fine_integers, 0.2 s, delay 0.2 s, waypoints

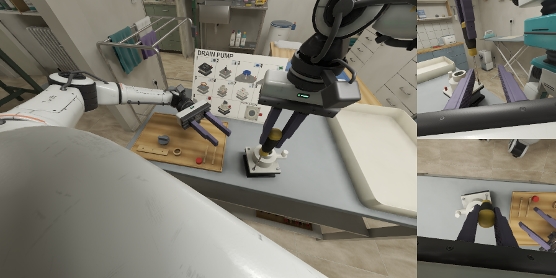R 404 17 238, 0 0 -100, -25 97 0, 29. L 401 156 164, -26 -96 -5, -96 26 0, 50. Base. Head 32 52. Camera 134 40 526, 52 32 -79, 53 -85 0
40381,1723,23838,-3923,31150,-8,2860,40066,15614,16389,10424,-13677,9890,4982,0,0,0,5577,9136

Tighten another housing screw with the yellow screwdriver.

40434,1638,23838,-17861,25811,9,1873,40056,15563,16341,10387,-13676,9882,4982,-65,2,1,5570,9136
